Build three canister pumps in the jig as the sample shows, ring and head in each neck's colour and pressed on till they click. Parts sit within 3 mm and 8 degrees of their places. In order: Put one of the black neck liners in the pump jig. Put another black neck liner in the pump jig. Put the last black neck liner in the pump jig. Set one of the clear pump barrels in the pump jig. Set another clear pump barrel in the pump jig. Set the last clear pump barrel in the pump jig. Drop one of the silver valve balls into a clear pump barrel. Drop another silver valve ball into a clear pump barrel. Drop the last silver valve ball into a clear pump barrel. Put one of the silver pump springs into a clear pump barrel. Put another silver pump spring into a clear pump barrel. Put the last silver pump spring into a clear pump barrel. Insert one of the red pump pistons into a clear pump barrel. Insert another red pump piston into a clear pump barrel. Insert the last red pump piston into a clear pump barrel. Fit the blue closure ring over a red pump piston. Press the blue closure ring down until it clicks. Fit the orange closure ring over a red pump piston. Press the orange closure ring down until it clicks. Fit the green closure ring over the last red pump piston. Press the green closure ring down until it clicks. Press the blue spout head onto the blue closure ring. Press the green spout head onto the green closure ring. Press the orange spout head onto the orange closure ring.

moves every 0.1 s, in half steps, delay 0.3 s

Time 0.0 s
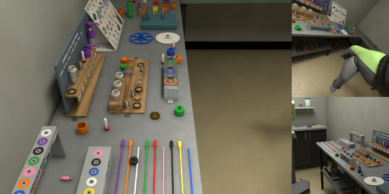C538 R652654495500600500448500586096t515488623i521606624m504606625r487607622e697541459

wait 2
Ri501500500r500489501
Ri502500500m501500500r500458494
Rm502500500r502437467
Rm502500500r503449447
Ri501500500r502477457
Rr501496479
Rr500499493
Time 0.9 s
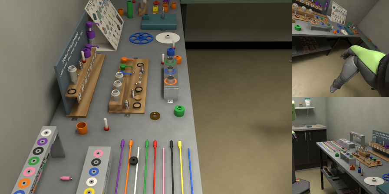C538 R652654495500600500448500586096t515488623i523605624m505606625r488563614e697541459

Rt500501500i500499500m500499500r500500495
Rt500509501i500488501m500491500
Rt500511501i500485501m500488500
Rt500515501i500487500m500488500
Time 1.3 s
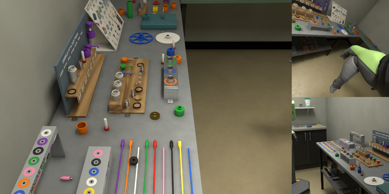C538 R652654495500600500448500586096t515488623i524605624m506606625r490540571e697541459

Rt500512500i500489500m500488500
Rt500513500i500488500m500488500
Rt500513500i500489500m500488500
Rt500506500i500495500m500489500
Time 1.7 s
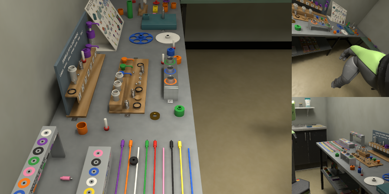C538 R652654495500600500448500586079t515499624i524591625m506595625r490540567e697541459

Rt500504500i500497500m500495500
Rt500503500m500497500
Rt500505500i500496500m500498500r500500499
Rt501517497i499490499m500491498r500500497
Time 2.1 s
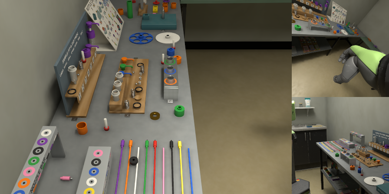C538 R652654495500600500448500586051t515514624i524578625m506580625r490540567e697541459

Rt500505499i500497499m500497499r500500499
Rt500496500i500503500m500502500r500500501
hold
hold
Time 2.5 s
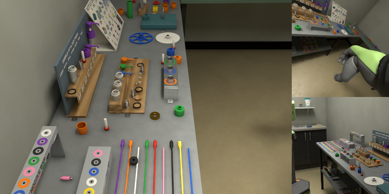C538 R652654495500600500448500586039t515520624i523574625m506575625r490540565e697541459

hold
hold
B500500504
B501500515
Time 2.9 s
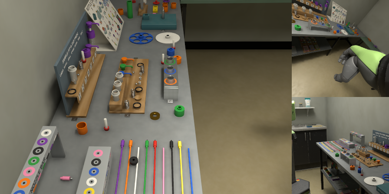C538 R652654495500600500448500586045t515517624i523577625m506577625r490540566e697541459

B502500532
R496500500 B504500548
B505500560
R494500501 B505500569
B505500574
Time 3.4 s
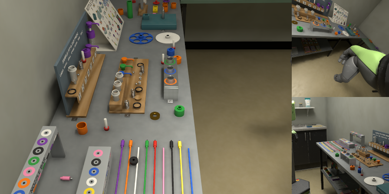C538 R647654495500600500445500583045t515517624i523577625m506577625r490540566e692541461

B505500575
B505500573
B505500567
B505500557
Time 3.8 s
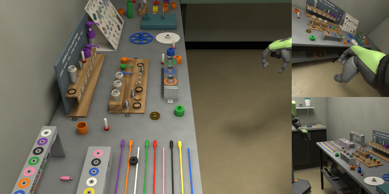C538 R621654494500600500432500573045t515517624i523577625m506577625r490540566e668541469

B504500544
B502500530
R504498500 B501500514
B507500511
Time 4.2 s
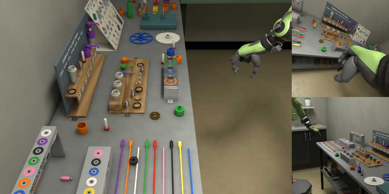C538 R588654487500600500418500557045t515517624i523577625m506577625r490540566e642541472

R504500500 B520500522
R496502502 B535501542
B546503559
B553503568
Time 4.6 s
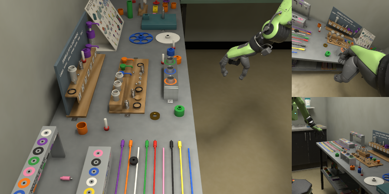C538 R579654483500600500415500552045t515517624i523577625m506577625r490540566e634541472

R490502498 B554504567
B550503560
B540502550
B527501532
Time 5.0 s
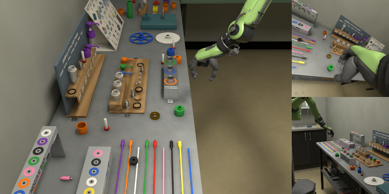C538 R550654481500600500409500541045t515517624i523577625m506577625r490540566e601541477

R509496500 B512501515
R510496502
hold
hold
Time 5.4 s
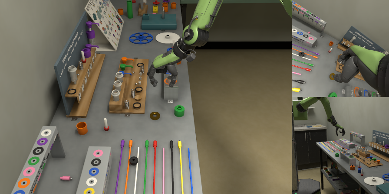C538 R512654472501600500403501525045t515517624i523577625m506577625r490540566e567541477

hold
hold
hold
hold
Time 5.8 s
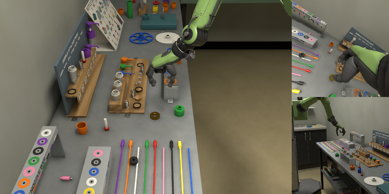C538 R511654472500600500403500524045t515517624i523577625m506577625r490540566e567541477

hold
R522494519496502506500 B500500500
R538494540493504514500
R551494552490506522500
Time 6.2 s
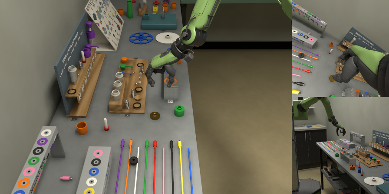C538 R510654472500600500403500524045t515517624i523577625m506577625r490540566e567541478

R552500547491506528500
R541506539492510532500
R528512533493514534500
R514518531495520533500
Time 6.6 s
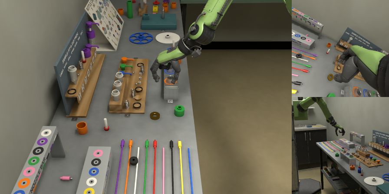C538 R514653477494600497404495526045t515517624i523577625m506577625r490540566e586549488

R504526529499524531500
R498532529500528529500
R488538527500530524500
R478544525499532518500
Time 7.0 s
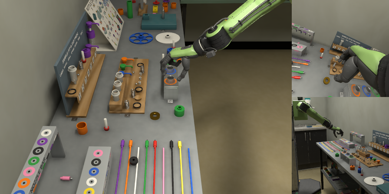C538 R521654486468594493411473536045t515517624i523577625m506577625r490540566e620576492

R464554523500536511500
R451560522499538503500
R439566521497536493500
R432568519495532483500
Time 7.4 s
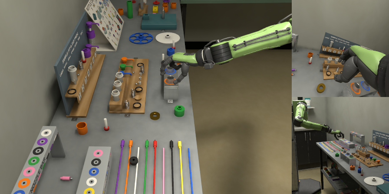C538 R519660491453588500424459551045t515517624i523577625m506577625r490540566e632611480

R428566521493528475500
R429562523491520469500
R432558528490514467500
R434556529489508465500
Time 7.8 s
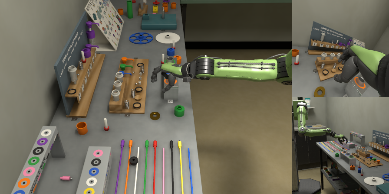C538 R508675497457589511441462571045t515517624i523577625m506577625r490540566e616639460

R438554528488502464500
R445550518489498465500
R454542510490494472500
R473526503492496482500
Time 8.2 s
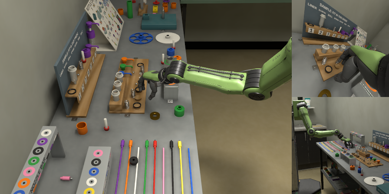C538 R496687501476597509443478579045t515517624i523577625m506577625r490540566e588644452

R492510501497498493500
hold
hold
hold
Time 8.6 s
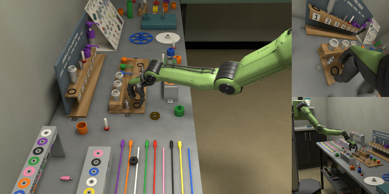C538 R485697503499600500438499578045t515517624i523577625m506577625r490540566e565635450

hold
R499518498500498500500
R500534496500496500500
R500538496500494500500
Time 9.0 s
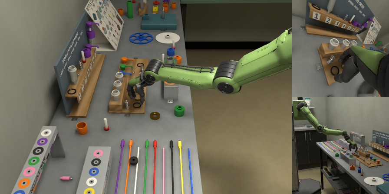C538 R485697503500600500438500578045t515517624i523577625m506577625r490540566e565634450

R499528498
R500516500
hold
hold
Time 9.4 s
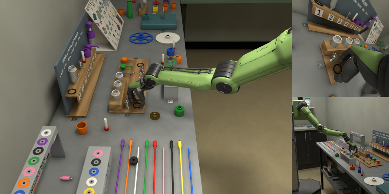C538 R485703503500600500436500577045t515517624i523577625m506577625r490540566e563634450

Rt500504500i500496500m500496500
Rt500505500
Rt500505500i500495500m500495500
Rt500504500i500496500m500496500
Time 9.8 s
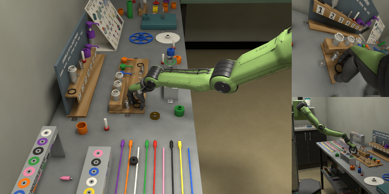C538 R485705503499600500435500576045t515517624i523577625m506577625r490540566e562633450

Rt500503500i500496500m500496500
Rt500503500i500496500m500496500
Rt500499500i500495500m500496500
Rt500501500i500499500m501500500
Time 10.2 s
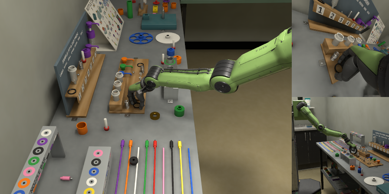C538 R485705503499600500435500576035t515522624i523571625m506572625r490540566e562633450

Rt500507499i500498499m500498499r500500498
Rt501513498i500497499m500497499r500500497
Rt501514497i499495499m500495498
Ri499493499m500493498r500500497
Rr500500497
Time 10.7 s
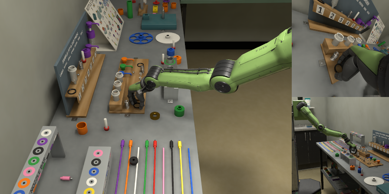C538 R485705503499600500435500576031t515523624i524569625m506569625r490540565e562633450

hold
Rr500500497
R500496500
R501478502500504500500r500501497
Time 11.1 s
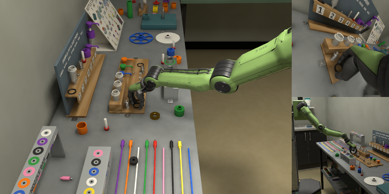C538 R485705503499600500435500576030t515524624i524569626m506569625r490540561e562633450

R510456507500508500500
R534440522500520500500
R557434536500530500500r500501498
R573442546499536498500
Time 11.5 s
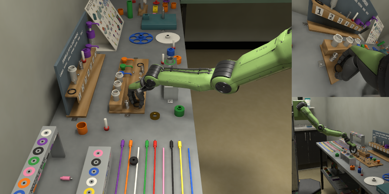C538 R485702503499600500437500577030t515524624i524569626m506569625r490541558e563634450

R575454550499538498500
R572462549500540500500
R569466546500540500500
R566468541500540500500
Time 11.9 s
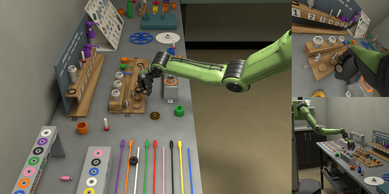C538 R497690511500600500454500589030t515524624i524569626m506569625r490542556e574637455

R562470540499540498500
R559474539499540498500
R556478537500538500500
R549490531502532499500
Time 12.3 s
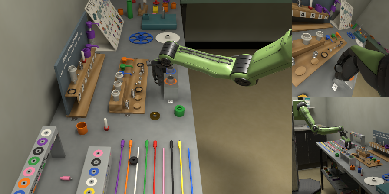C538 R511683520499600500481500598030t515524624i524569626m506569625r490542556e582635461

R540502526500524500500
R525506517499514498500
hold
R502500499
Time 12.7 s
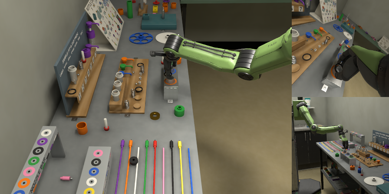C538 R520679526499600500504500600030t515524624i524569626m506569625r490542556e586632466

hold
hold
R500508500501498502500
R500520500502498504500
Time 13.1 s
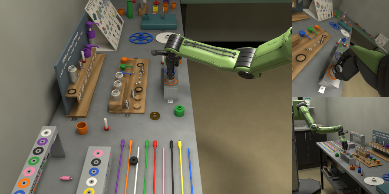C538 R523680528500600500511500599030t515524624i524569626m506569625r490542556e586632466

R500526500502496504500
R500522500501494502500
R499512498
hold
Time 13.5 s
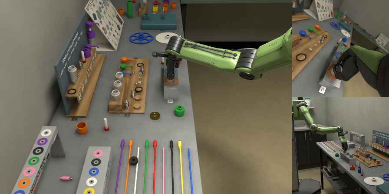C538 R523682529499600500510500600030t515524624i524569626m506569625r490542556e587632466

hold
R500500500
Rt501509499i499495499m500495499r500501500
Rt500503500i500498500m500498500
R500498500t500499500i500501500m500501500r500499500
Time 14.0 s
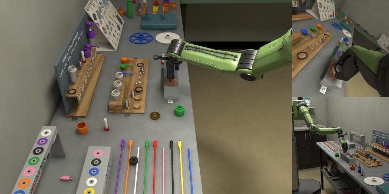C538 R523685528498600501507500600029t515524624i524569626m506569625r490542556e588633465

Rt500498500i500502500m500502500r500499500
Rt500497500i500504500m500504500
Rt500496500i500504500m500504500
Ri500505500m500504500r500499504
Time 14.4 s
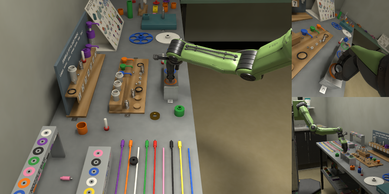C538 R524685528498600501507500600031t515523625i524569626m506569626r490543556e588633465

Rm500503500r500499505
Rr500499505
R499494498500502500500r500499506
R498476495500506500500
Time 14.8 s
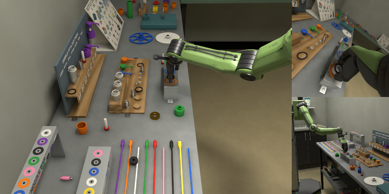C538 R523685528498600501507500600041t515519624i524575626m506574625r490541558e588633465

R493456485500506500500t500499500i500501500m500501500r500500504
R485448461500498500500
R473450435499486498500t500499500
R469462420499474498500t500499500
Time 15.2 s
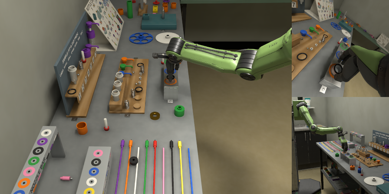C538 R523682528498600501510500600043t515518624i524576626m506576626r490540565e587633466

R468470418499468498500
R469480422499466498500
R469482426499466498500
R472486438499472498500
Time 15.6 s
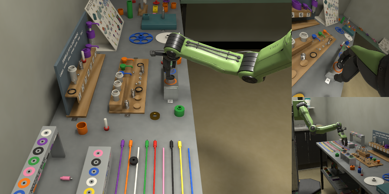C538 R519673517498600501501499600044t515517624i524577626m506577626r490540566e589635464

R477488449499478498500
R486494469500486500500
R492500488500494500500
R497502499
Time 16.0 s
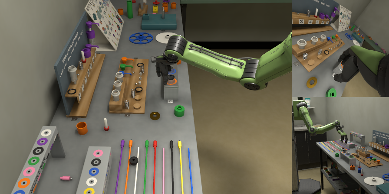C538 R513669501500600500476500597045t515517624i524577626m506577626r490540566e590639459

hold
hold
hold
R499498498
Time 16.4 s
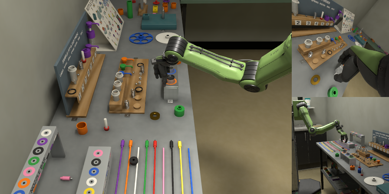C538 R512668499500600500472500596045t515517624i524577626m506577626r490540566e589640458

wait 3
B500500501
B500500505
B499500512
B499500519
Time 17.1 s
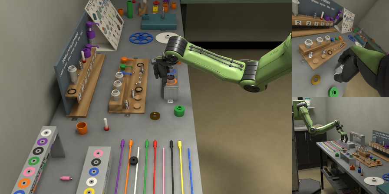C538 R511668498500600500472500596045t515517624i524577626m506577626r490540566e589640458

B498500525
R499500498500500500500 B498500531
B498500537
R499500498 B498500543
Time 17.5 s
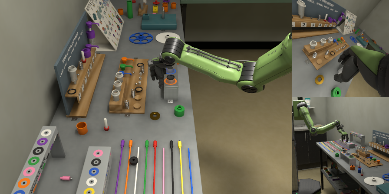C538 R508668495500600500469500595045t515517624i524577626m506577626r490540566e586640457

B497500548
B497500553
R499498498 B497500558
B496500563
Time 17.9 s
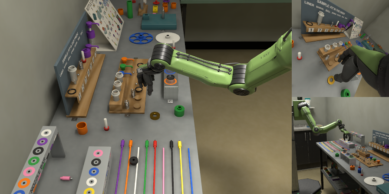C538 R494668482500600500458500591045t515517624i524577626m506577626r490540566e578640454

B496500568
B496500572
B496500575
R499500498 B495500579
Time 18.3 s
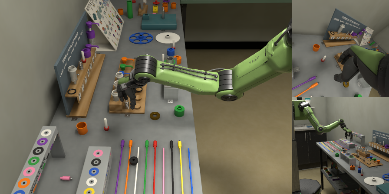C538 R477668460500600500443500582045t515517624i524577626m506577626r490540566e565640447

B495500581
B495500584
B495500587
B494500589
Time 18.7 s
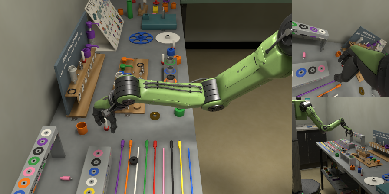C538 R460668428500600499427500568045t515517624i524577626m506577626r490540566e550640434

B494500590
B494500591
B495500592
B495500592
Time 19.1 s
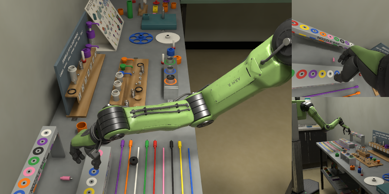C538 R451668388500600499412500548045t515517624i524577626m506577626r490540566e536640417

B495500591
B494500590
B494500588
B495500586
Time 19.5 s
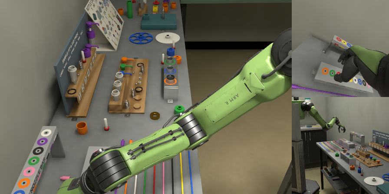C538 R452668346500600500403500524045t515517624i524577626m506577626r490540566e527640395

B495500584
B495500582
B495500579
B495500575
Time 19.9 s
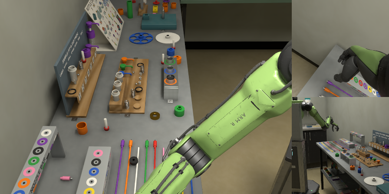C538 R462668311500600500400500502045t515517624i524577626m506577626r490540566e524640373

B495500571
B496500566
B496500562
B497500556
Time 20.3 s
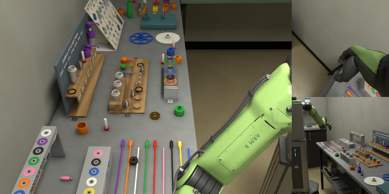C538 R479668279500600500402500479045t515517624i524577626m506577626r490540566e526640353

R500500500 B497500551
B497500545
B497500540
B498500535
